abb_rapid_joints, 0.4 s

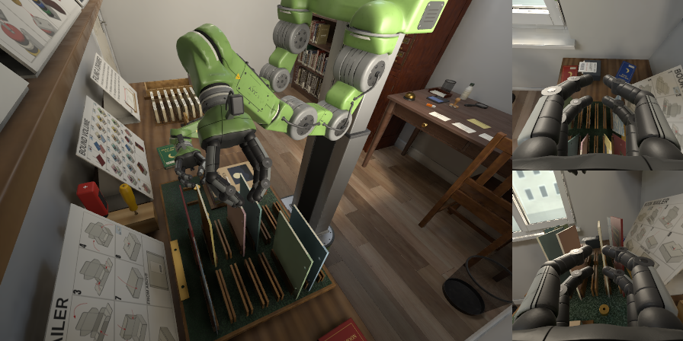R joints -13 24 29 30 120 -93 27, 590 168 186, -1 100 1, 99 1 -13, 13, tips 19 -15 147, 18 14 146, -18 15 146, -18 -15 146. L joints 11 26 70 38 71 142 -97, 556 483 415, 0 77 -64, 100 0 0, 13, tips 18 15 147, 18 -14 147, -18 -15 146, -18 15 147. Torso joints 723. Base. Camera 655 717 695, -33 -67 -66, -91 40 5
T_ROB_R: MoveAbsJ [-12.6,23.9,28.8,29.8,119.9,-93.0,27.5], vmax, fine, tool0;
T_ROB_R: g_MoveTo 13.0;
T_ROB_R: Set_thumb [18.8,-14.6,146.6];
T_ROB_R: Set_index [18.4,14.4,146.4];
T_ROB_R: Set_middle [-18.4,14.7,146.2];
T_ROB_R: Set_ring [-18.4,-14.8,146.4];
T_ROB_L: MoveAbsJ [11.0,25.7,70.3,38.3,71.4,141.8,-97.0], vmax, fine, tool0;
T_ROB_L: g_MoveTo 13.4;
T_ROB_L: Set_thumb [18.4,14.9,146.9];
T_ROB_L: Set_index [18.4,-14.5,146.7];
T_ROB_L: Set_middle [-18.4,-15.0,146.4];
T_ROB_L: Set_ring [-18.4,15.3,146.7];
Set_torso [723.3];
Set_base [0.0,0.0,0.0];

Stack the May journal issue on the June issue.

T_ROB_R: MoveAbsJ [-19.1,35.8,17.8,24.4,118.9,-84.5,11.6], vmax, fine, tool0;
T_ROB_R: g_MoveTo 12.9;
T_ROB_R: Set_thumb [18.8,-14.1,146.9];
T_ROB_R: Set_index [18.4,14.2,145.9];
T_ROB_R: Set_middle [-18.4,14.9,146.3];
T_ROB_R: Set_ring [-18.4,-14.5,146.8];
T_ROB_L: MoveAbsJ [11.0,25.6,70.5,38.2,71.3,141.9,-97.1], vmax, fine, tool0;
T_ROB_L: g_MoveTo 13.7;
T_ROB_L: Set_thumb [18.4,15.0,146.9];
T_ROB_L: Set_index [18.4,-14.8,146.8];
T_ROB_L: Set_middle [-18.4,-14.6,146.9];
T_ROB_L: Set_ring [-18.4,15.0,147.1];
